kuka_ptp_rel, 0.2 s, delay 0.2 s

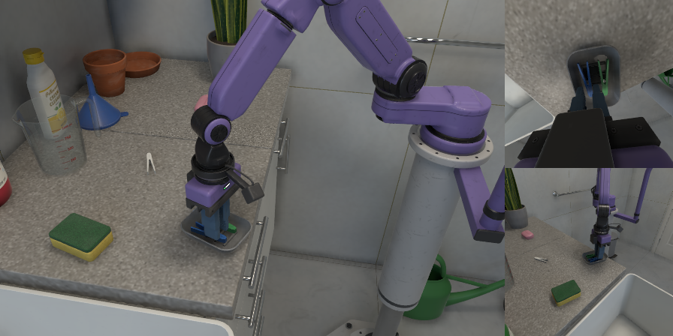R joints -6 -36 41 99 0 40 63, 435 283 40, 0 0 -100, -36 -93 0, 17. Camera 276 827 611, 13 -78 -61, -98 -18 1

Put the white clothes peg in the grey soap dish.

PTP_REL {A1 4.34, A2 0.41, A3 0.49, A4 -3.93, A5 0.31, A6 3.79, A7 1.25}
